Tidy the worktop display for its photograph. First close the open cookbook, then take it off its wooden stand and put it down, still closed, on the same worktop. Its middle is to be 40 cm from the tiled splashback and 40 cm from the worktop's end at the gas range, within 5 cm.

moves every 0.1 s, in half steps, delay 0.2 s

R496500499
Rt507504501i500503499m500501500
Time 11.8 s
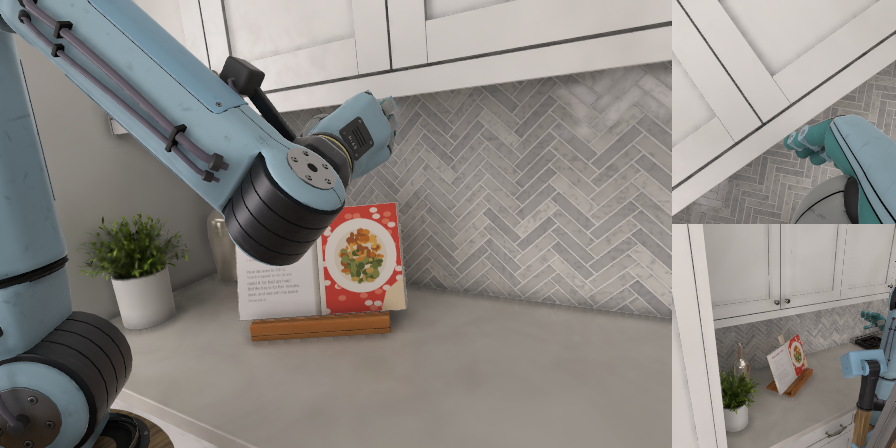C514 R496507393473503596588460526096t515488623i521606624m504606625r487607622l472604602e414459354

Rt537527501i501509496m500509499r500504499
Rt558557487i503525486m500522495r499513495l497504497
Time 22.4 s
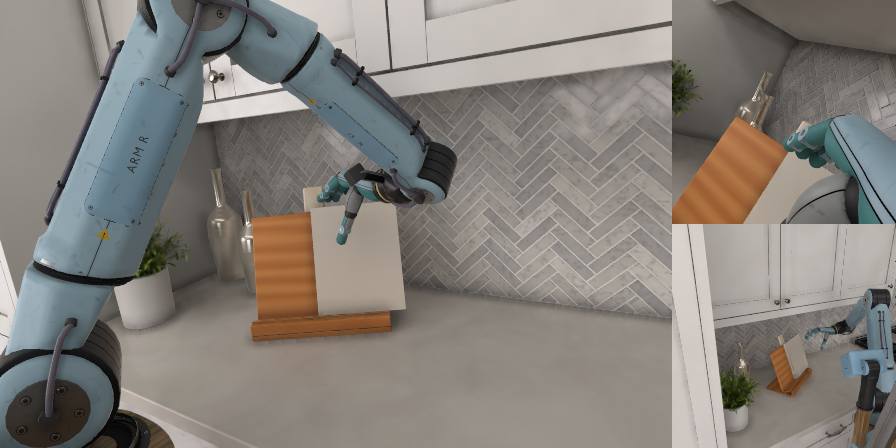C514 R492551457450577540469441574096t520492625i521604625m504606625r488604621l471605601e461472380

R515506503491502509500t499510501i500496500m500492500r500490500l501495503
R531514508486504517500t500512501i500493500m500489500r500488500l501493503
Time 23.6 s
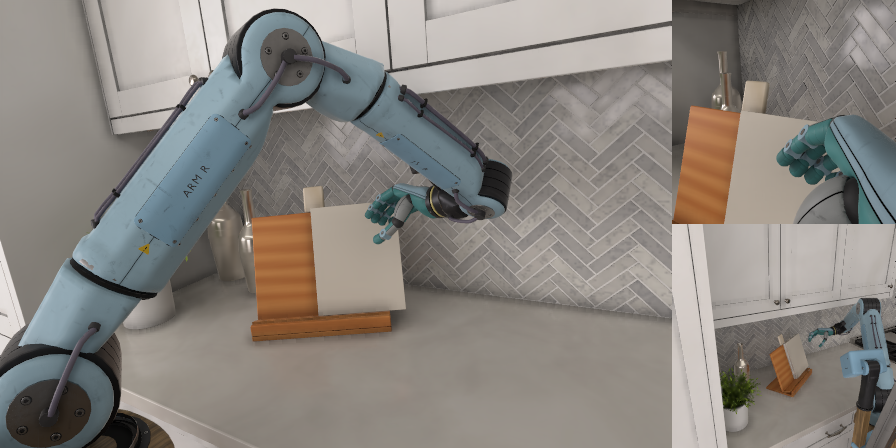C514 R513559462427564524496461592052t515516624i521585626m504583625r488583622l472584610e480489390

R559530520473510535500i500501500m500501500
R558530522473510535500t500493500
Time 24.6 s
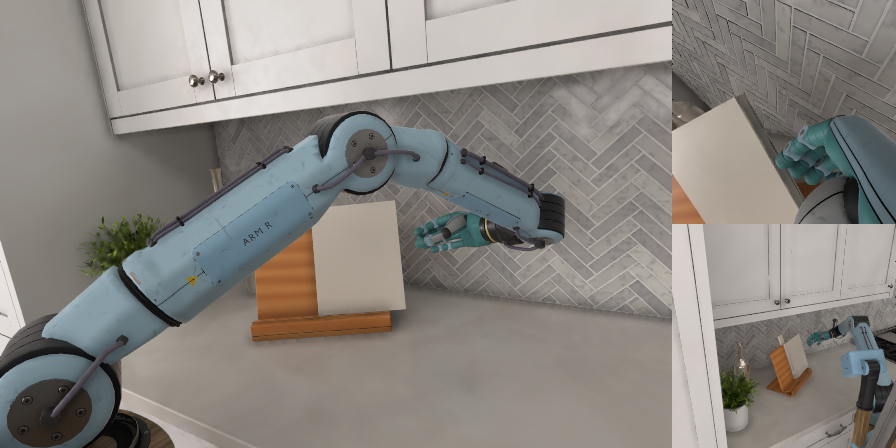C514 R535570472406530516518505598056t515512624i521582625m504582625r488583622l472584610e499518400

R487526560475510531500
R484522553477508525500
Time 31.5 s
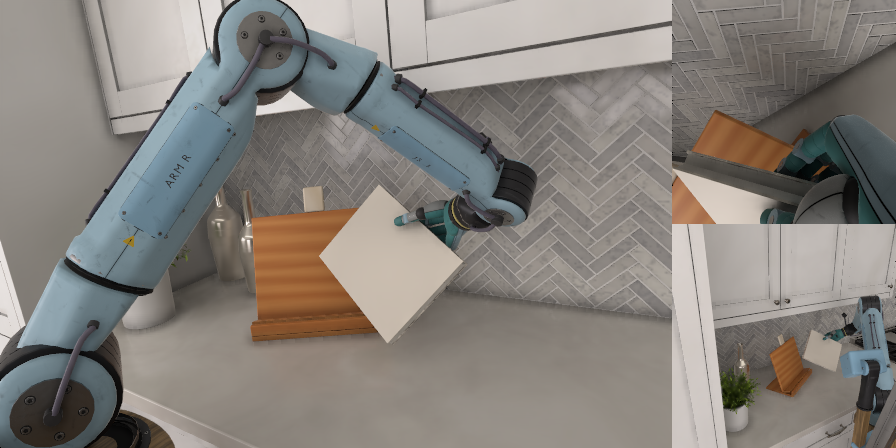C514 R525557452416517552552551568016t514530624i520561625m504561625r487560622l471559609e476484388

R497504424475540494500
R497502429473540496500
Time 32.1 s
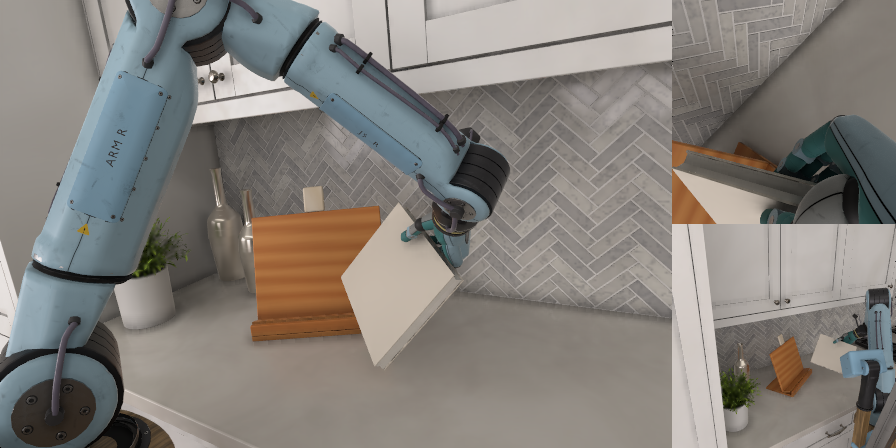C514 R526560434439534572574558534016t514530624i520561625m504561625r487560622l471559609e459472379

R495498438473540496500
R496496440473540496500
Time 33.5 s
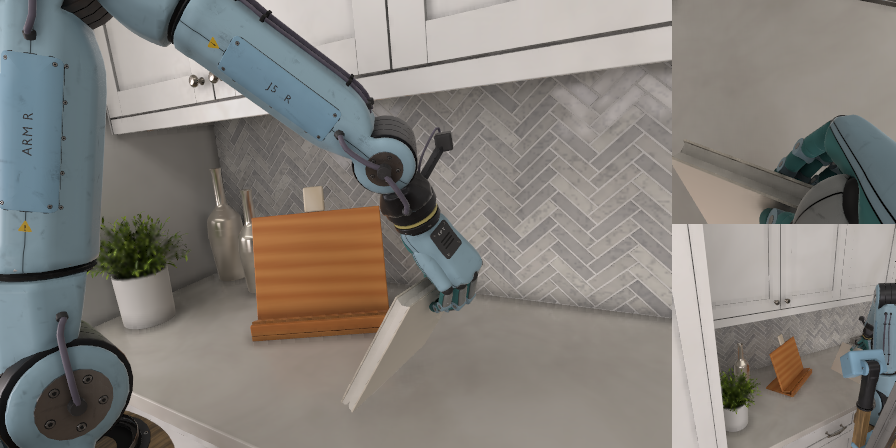C514 R530570405490576565572550453016t515530624i520561625m504561626r487560622l472559609e433461369

R542550496488476541500
R547544489491476543500
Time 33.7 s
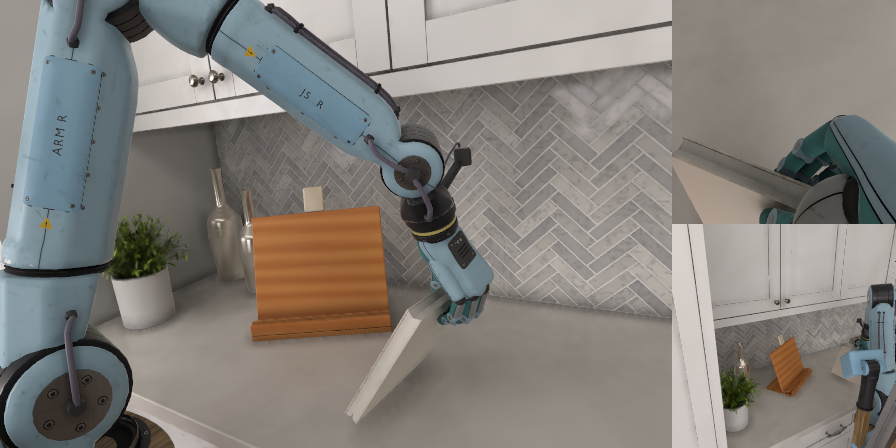C514 R533575405479578559570554453016t515530624i520561625m504561626r487560622l472559610e441464376

R550544489496476544500
R552546486499478543500
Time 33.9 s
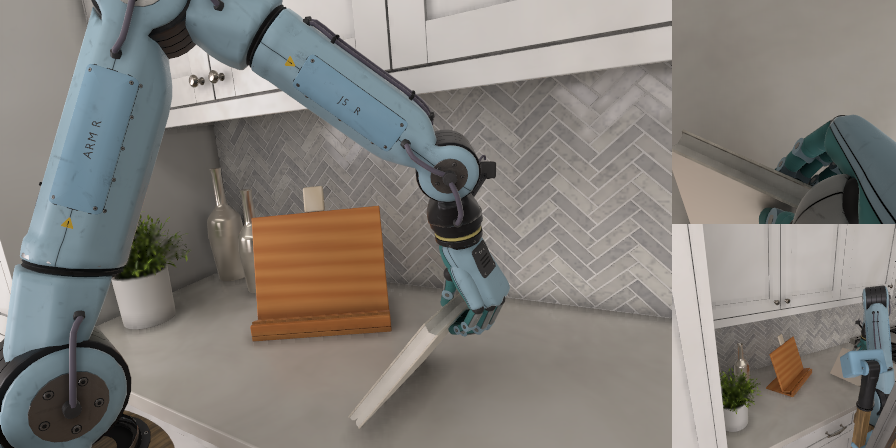C514 R536579404466577554567560456016t516530624i520561625m504561626r487560622l472559610e450468382

R550552484501480543500
R550564482506482543500
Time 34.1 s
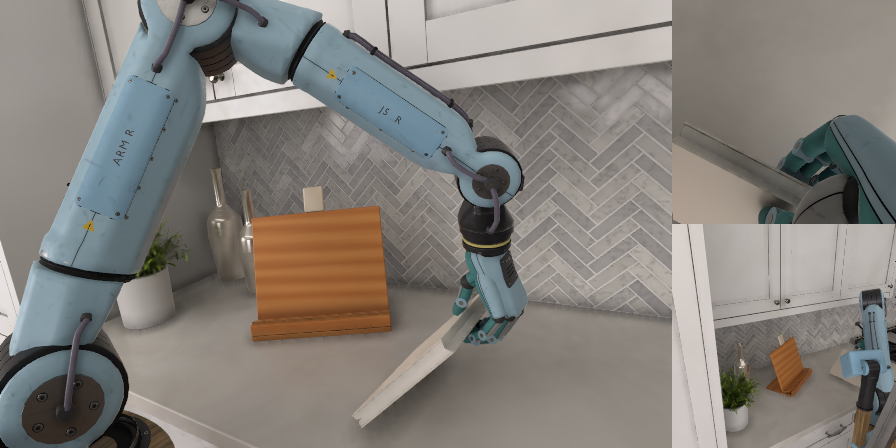C514 R540583403453573550562568460015t517531624i520561625m504561626r487561622l472560610e460474386

R548574478509484543500t508541479m500487494r500494498l501496499
R543582477512490538500
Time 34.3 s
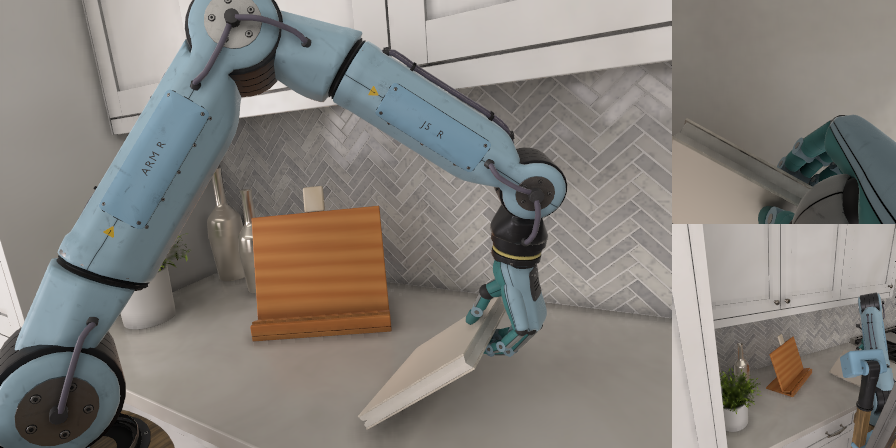C514 R544587402442566548555575464015t517531624i520561625m504561626r487561622l471561610e471480387

R538582478512496531500
R527574483511500523500
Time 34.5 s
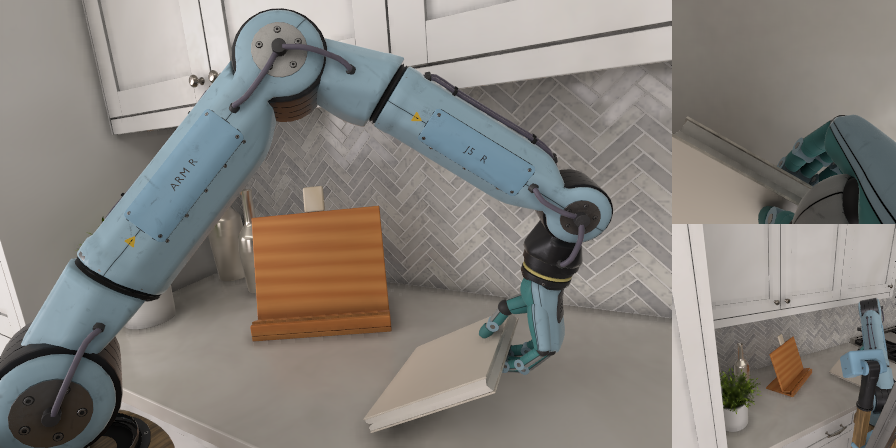C514 R548593400432556547547583469015t517531624i520561625m503561626r486562622l471562610e482489387

R518562486507500517500t508540479i499476490m502488494r502492497l503493498
R509540491
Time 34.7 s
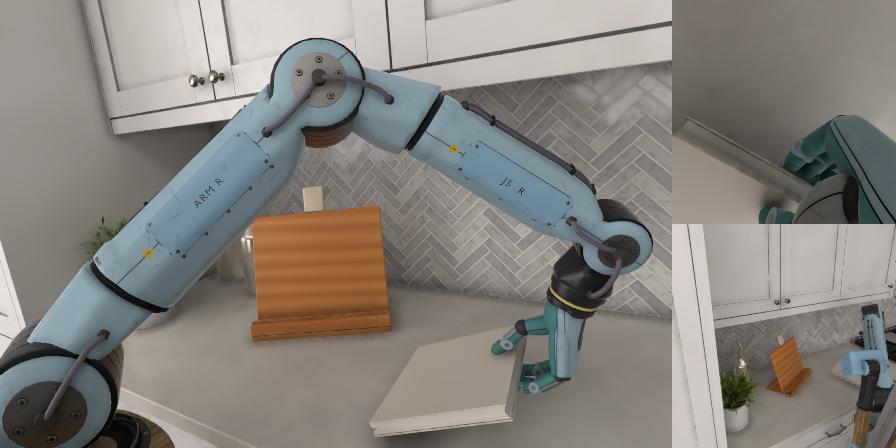C514 R551600399427548549540588474015t516531624i520561625m502562626r486562623l471563610e491498385

Ri496478490
Rt504541479i490484493l498493498
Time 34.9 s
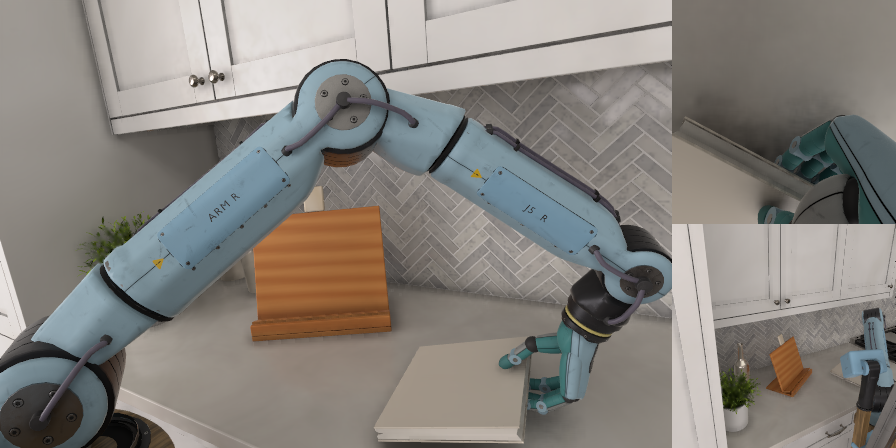C514 R553605398425542551536591478016t518530624i528560626m503561626r487562623l473564610e497504383

Ri492481492m500488494
Rt504540480i497477490l500492498
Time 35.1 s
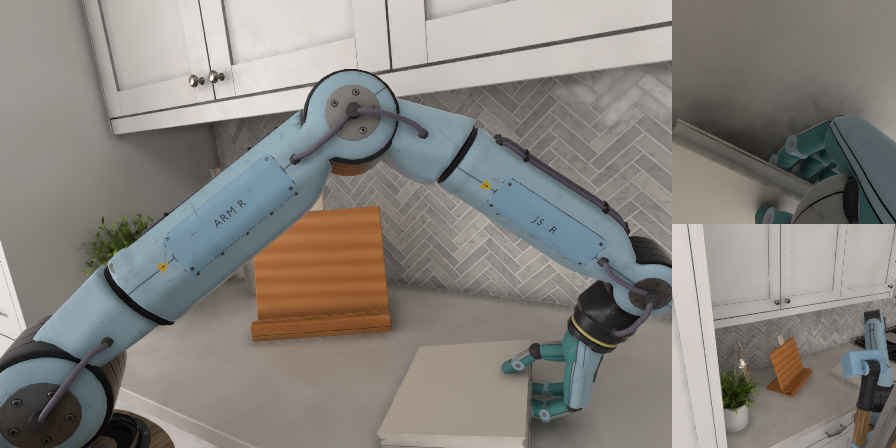C514 R553606397424541551534591478016t519530624i525561626m504561626r487562623l474564610e499507382

R497498498
R496500499493500495500t502521493i498488496m501493497r500495498l500496499
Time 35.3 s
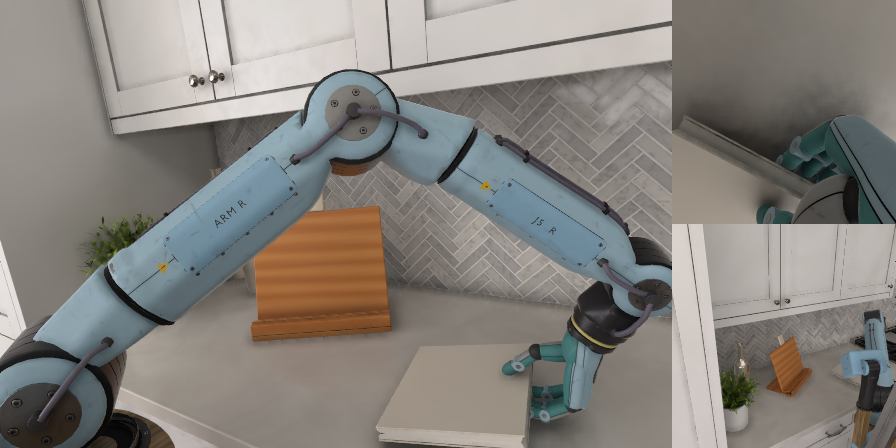C514 R553606397425541552534591478016t519531623i524562626m503562626r487562623l473564610e500507382

R496500499489498492500t501500500i501500500m501500500r500499500l500499500
R494502501487498488500i500501500m501500500r500501500l500501500
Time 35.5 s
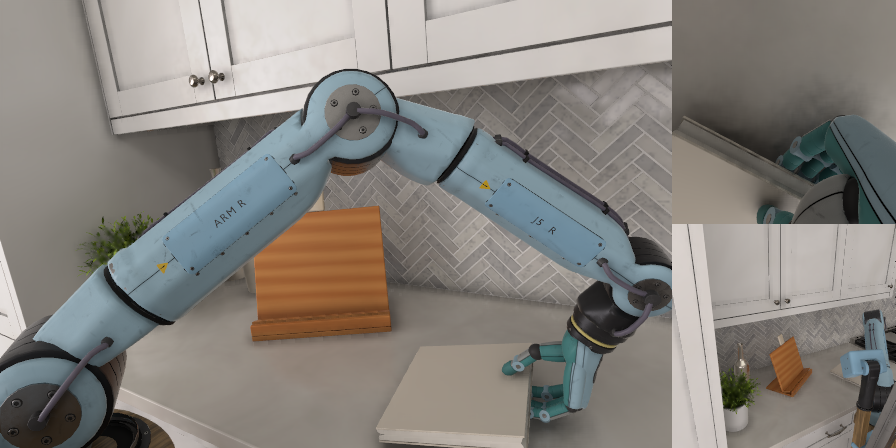C514 R553606397425541552535591478016t518531623i523562626m503562626r487562623l473565610e499507382

R493502503483498486500t501500500i500501500m500501500
R493502503484500484500t500501500i500501500r501500499l500499500
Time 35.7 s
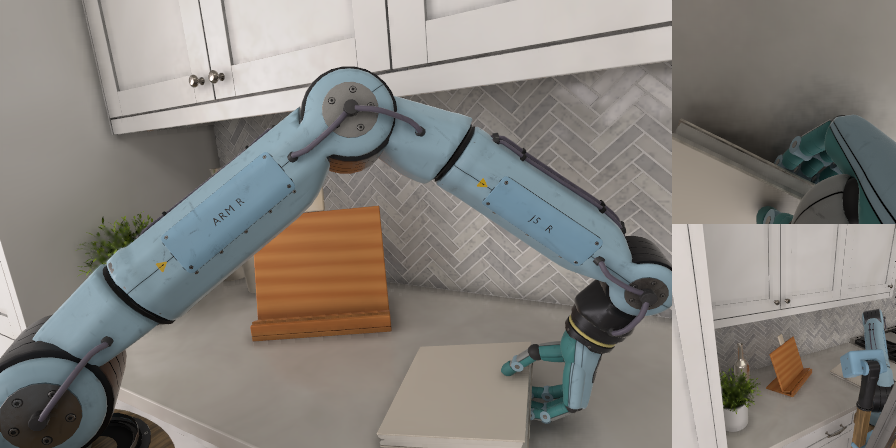C514 R553607397426543551537590477019t518529624i524563626m503563627r486564623l473567610e499506383

R493502503484500481500t500500499m500501499r501500499l500499499e478486534
R493502503482500480500t500497499i500505499m500505499r500504499l499502499
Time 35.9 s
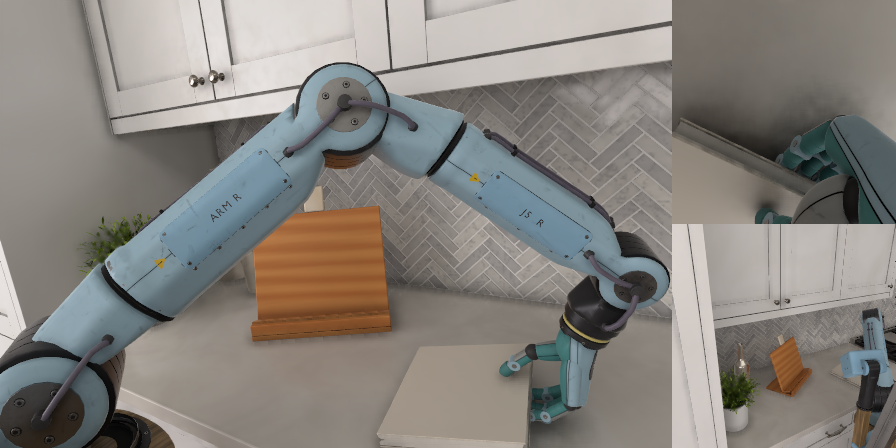C514 R553607398427548549540588473021t519528624i524564626m503564627r486565623l473569610e497505384

R490500503482500477500t499494500i499508499m500508499r500509499l500503499
R490496503481500474500t497490501i498510500m500510500r501511499l500506499
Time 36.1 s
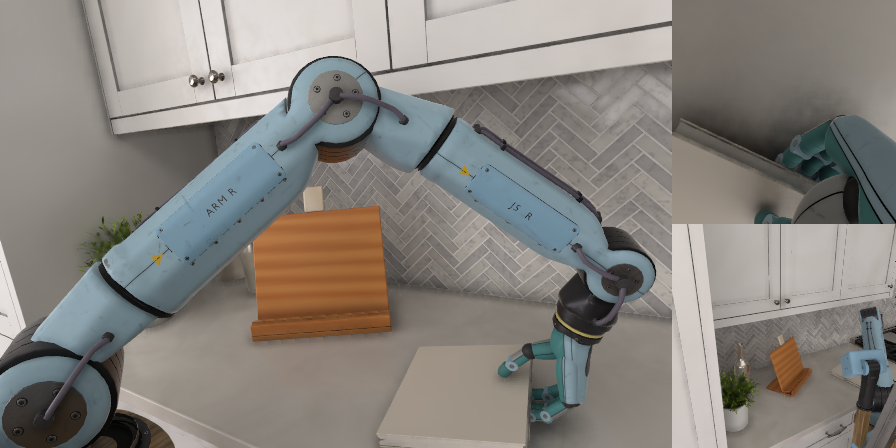C514 R553608398430554547545584470023t518527624i524564626m503564626r487565623l473571610e495503386

R492494501481500472500t497487501i498510500m501511500r501510499l499509499
R493492503479498470500t498489501i499510500m501515500r500509500l499512499
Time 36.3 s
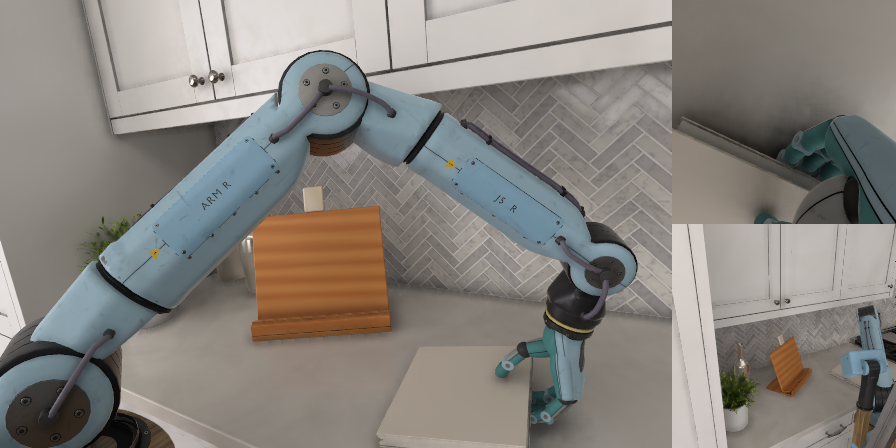C514 R552608398434560544550580466031t518523623i523570625m503569625r487571622l473575609e492501389

R493494503478500469500t499490500i499510500m501518499r500509500l500510499
R493494503478500469500t500491500i499511500m501521499r500510500l500513497
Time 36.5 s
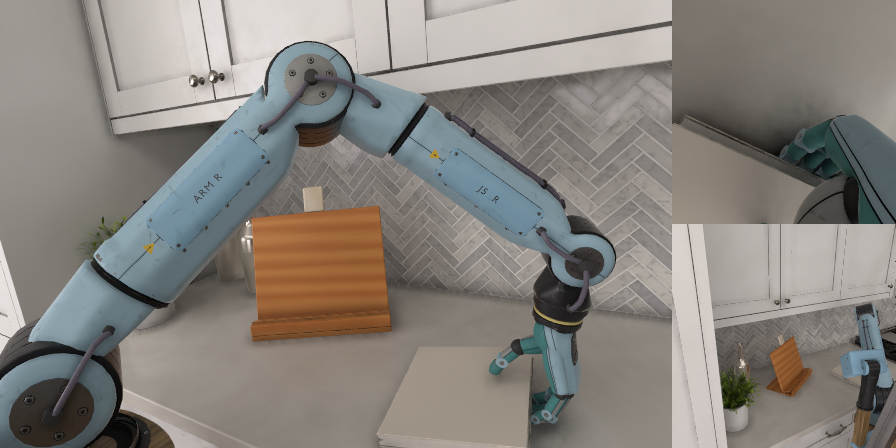C514 R552608398439567541556574462045t516515624i522576626m504573625r488578621l473583609e488497392

R494496501478500469500t500490500i499512500m501522498r500511500l500510497
R496498499479500470500t500489500i500516499m500522498r500513499l500504499
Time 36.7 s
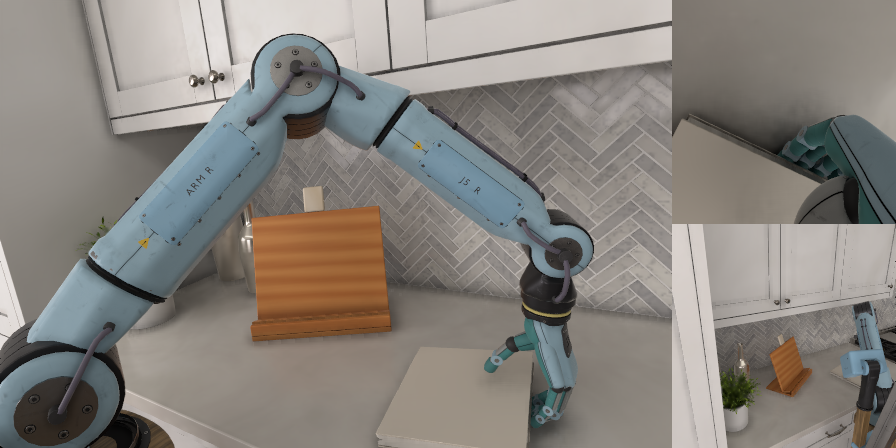C514 R552608398445575537562566458058t515509624i521582626m504583625r487584622l473591608e484495395

R497502498481500472500t500489500i500519498m500523498r500514499l500502499
R505496493485500477500t500489499i500521496m500522497r500514499l500504498
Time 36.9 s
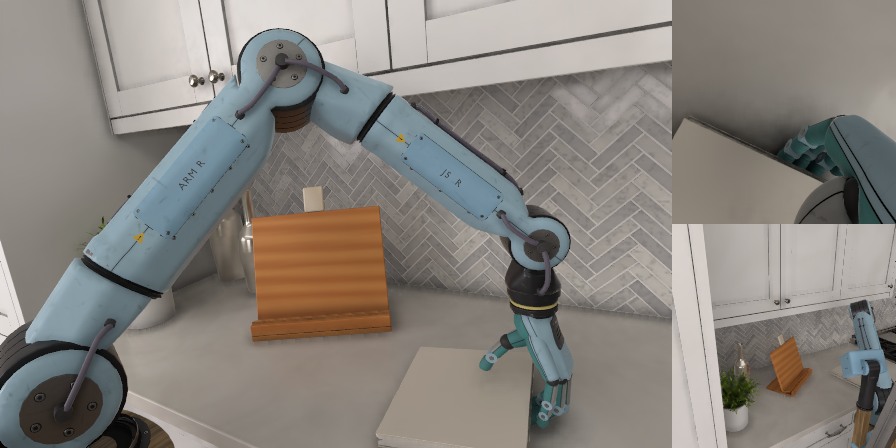C514 R552608398452582532568558454072t515503625i521587626m505592624r487592622l472598605e480492398

R516484484t500491498i500522494m500521497r500507500l499506497
R523462475499502492500i500516494m499520497r500504500l499505497
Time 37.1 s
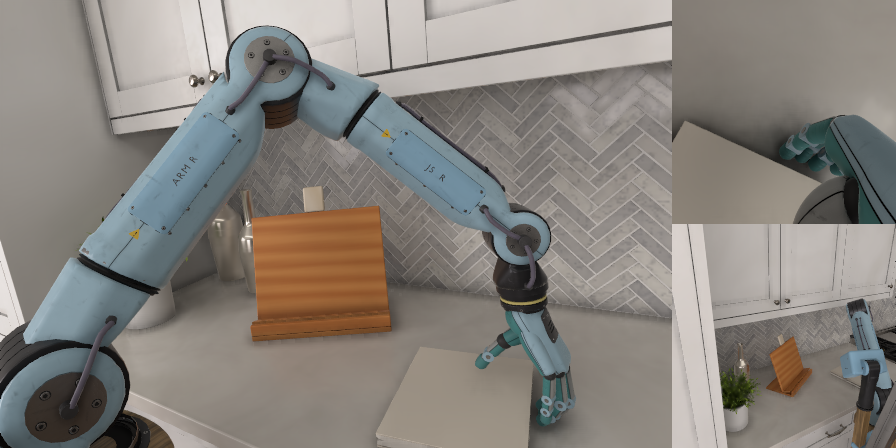C514 R553608398459587527572549452088t515495625i521596626m505601623r487601621l473598605e476490401

R523436467506504492500t500497499i500500501r500501501
R519410467513508489500i500493504m499492504r500500501
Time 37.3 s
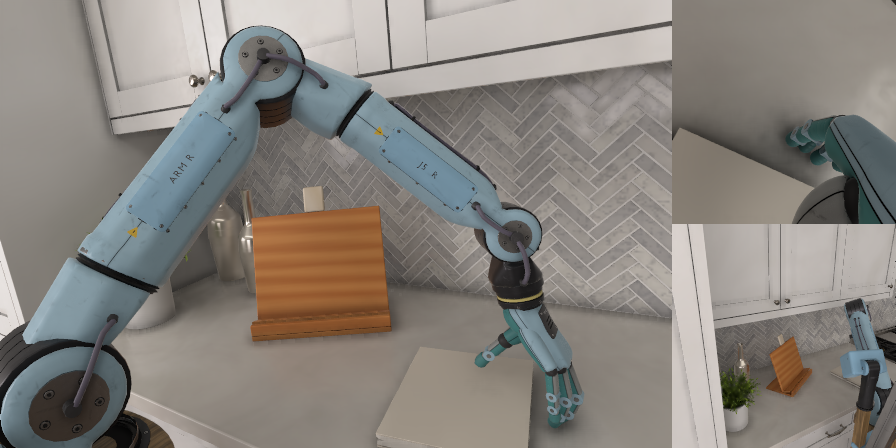C514 R554606397462589525574545450096t515490623i521612621m505616621r487606621l472603603e474490403

R513396465517510487500i500492504m500485505l500500501
R509392467518512486500m500485504l501499501
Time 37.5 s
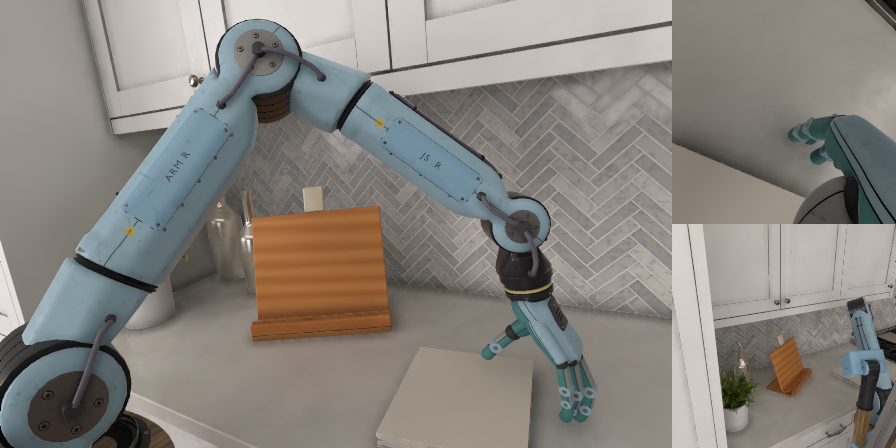C514 R557601394465590527575544450096t515488623i521612621m504623620r487608621l472604602e473488401

R506396467516510484500l501500500
R504410473515510486500l500501500
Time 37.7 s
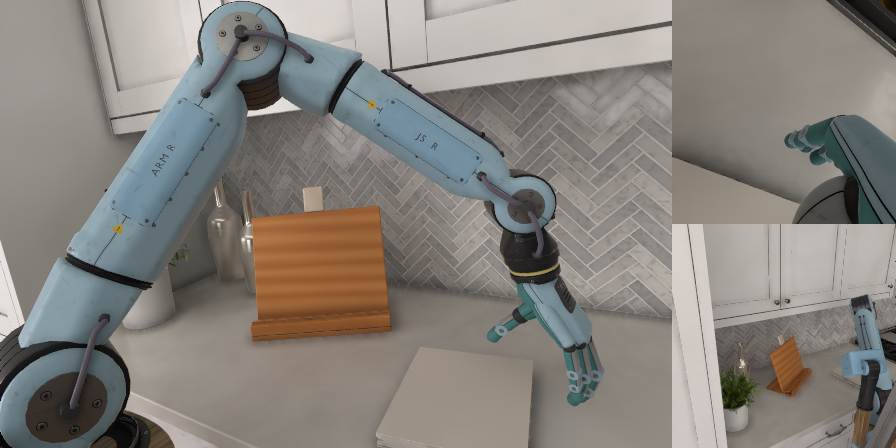C514 R558593392469589532575544450096t515488623i521607624m504611624r487607622l472605602e471484396

R502428480511508488500
R500450486507506493500
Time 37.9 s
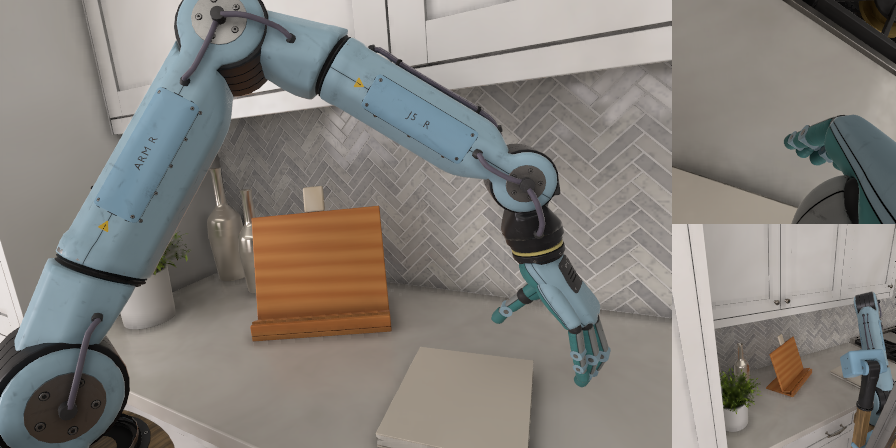C514 R559584389474589537575543450096t515488623i521606624m504607625r487607622l473604603e467479391

R499472492
hold
